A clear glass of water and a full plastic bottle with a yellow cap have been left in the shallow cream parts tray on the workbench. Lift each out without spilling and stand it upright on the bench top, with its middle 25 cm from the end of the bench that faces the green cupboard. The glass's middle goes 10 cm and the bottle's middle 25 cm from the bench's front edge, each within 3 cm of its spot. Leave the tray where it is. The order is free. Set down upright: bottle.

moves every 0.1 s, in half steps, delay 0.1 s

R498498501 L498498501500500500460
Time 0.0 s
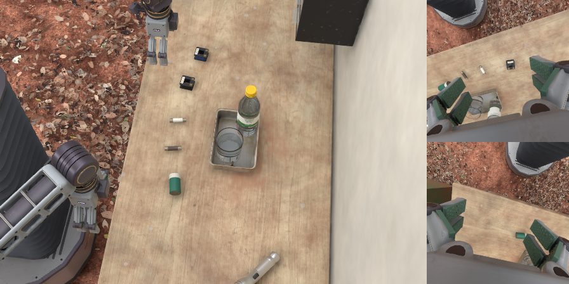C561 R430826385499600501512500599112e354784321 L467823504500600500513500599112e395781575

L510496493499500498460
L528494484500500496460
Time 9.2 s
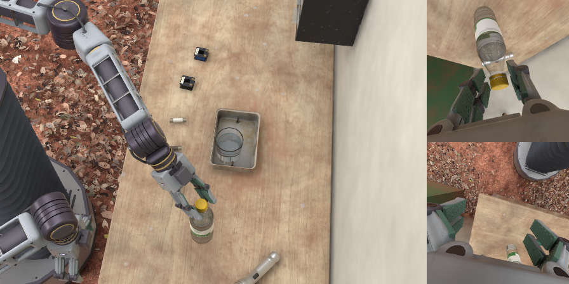C561 R423826356499600501512499599112e334786312 L493834387552574458563500578046e408790498

L477458523500500500500
L468444531
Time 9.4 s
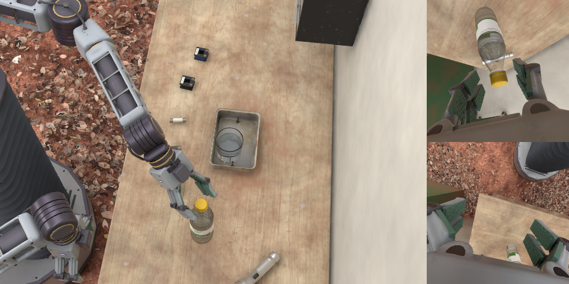C561 R423826356499600501512499599112e334785312 L490830389552574458563500578066e410788503

L472446545
L484468564501496502500
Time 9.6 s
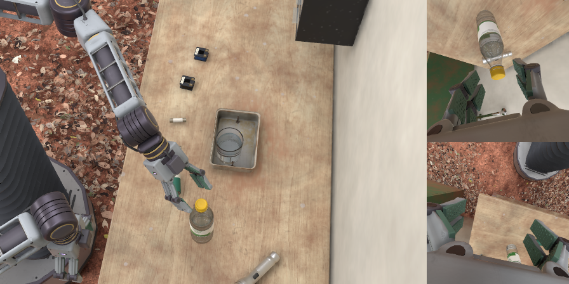C561 R423826356499600501512499599112e334785312 L487824394553574458563500578066e411785509

L503498582502492504540
L517522591502488506500
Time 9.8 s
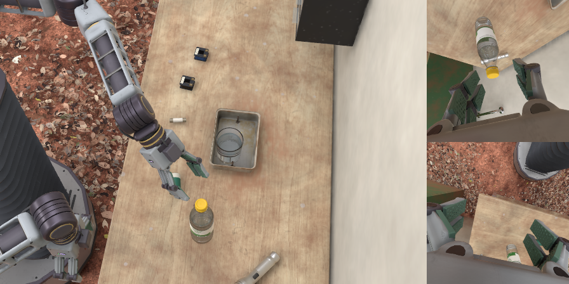C561 R423826356499600501512499599112e334785312 L487823402553575460560500580066e412784516

L526538595504484505500
L528544595504484505500
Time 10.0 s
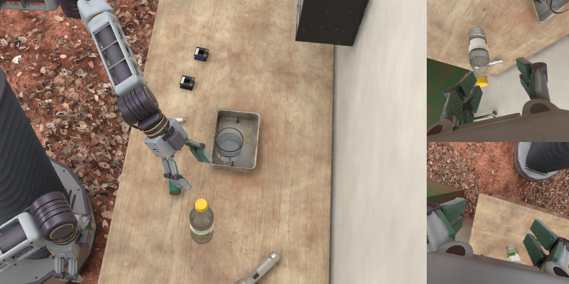C561 R423826356499600501512499599112e334786312 L490826409553576463557500582085e412785520

L529544592503484507500
L529546592503484507500
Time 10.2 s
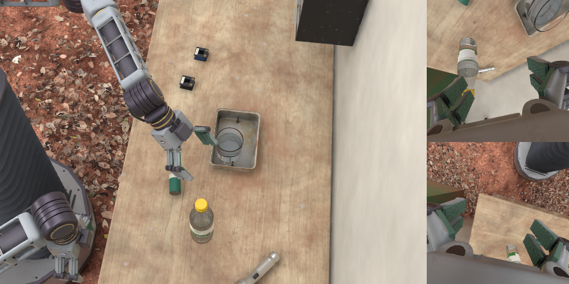C561 R423826356499600501512499599112e334786312 L494833421554578468551500586106e412787528

L529546592502484506500
R499496503 L529544592502484506500
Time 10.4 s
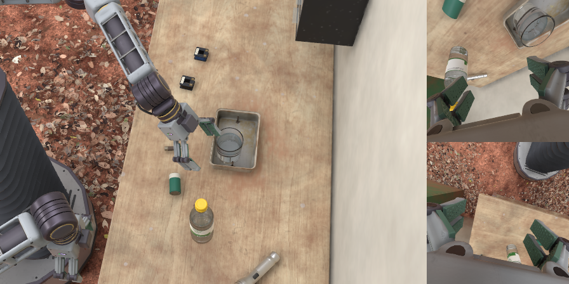C561 R423826356499600501512499599112e334786312 L497838431554579472546500589106e411789533

L529544592502486506500
L527542587504488505500
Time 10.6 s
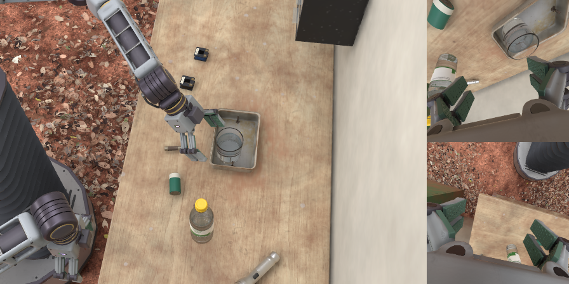C561 R423826356499600501512499599112e334786312 L501843441554581475541501591106e411791538

L522534576503490503500
L515524555501494502500
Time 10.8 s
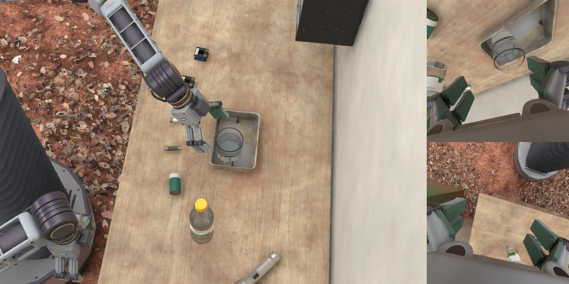C561 R424826356499600501512499599112e334786312 L504847449554582479537500593106e410792541

L509516535
L503504516500498500500
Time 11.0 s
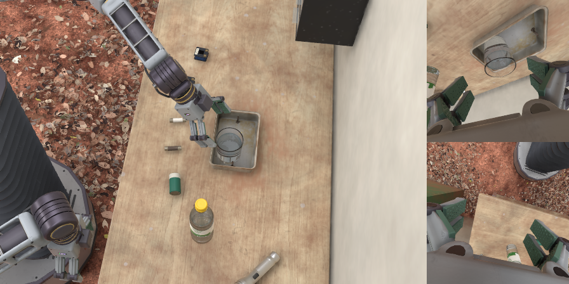C561 R423826356499600501512499599112e334786312 L505850453553582479536500593106e410793543

L498498505
hold
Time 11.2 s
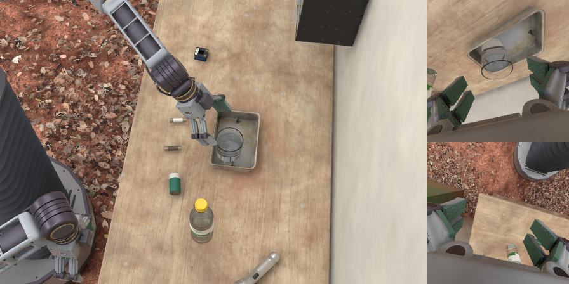C561 R423826356499600501512499599112e334786312 L505850453554582479536500593106e410793544

hold
hold
hold
